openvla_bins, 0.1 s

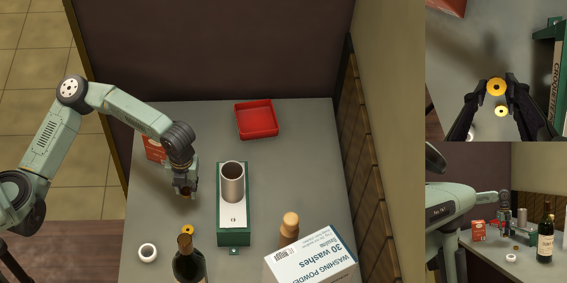R -77 138 1605, 5 59 80, 99 6 -10, 32. Base. Camera 1442, -4 -60 -80

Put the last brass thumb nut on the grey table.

127 134 134 128 136 138 3 128 128 128
